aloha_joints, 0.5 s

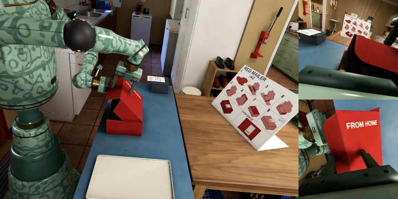R joints 97 8 -113 68 147 -88 -12, 463 -14 179, -28 14 -95, 96 1 -28, 74. L joints 48 26 -102 107 -1 -115 147, 457 93 124, 99 7 -14, 9 -99 7, 2. Torso joints 471. Base. Camera 522 -878 628, 8 86 -50, 99 -2 12
[0.845, 0.451, -1.782, 1.866, -0.016, -2.014, 2.574, 0.02, 1.685, 0.142, -1.969, 1.189, 2.573, -1.533, -0.215, 0.67, 0.471, 0.000, 0.000, 0.000]

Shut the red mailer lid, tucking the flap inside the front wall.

[0.842, 0.451, -1.778, 1.872, -0.009, -2.019, 2.564, 0.14, 1.673, 0.141, -1.970, 1.177, 2.579, -1.543, -0.221, 0.67, 0.471, 0.000, 0.000, 0.000]
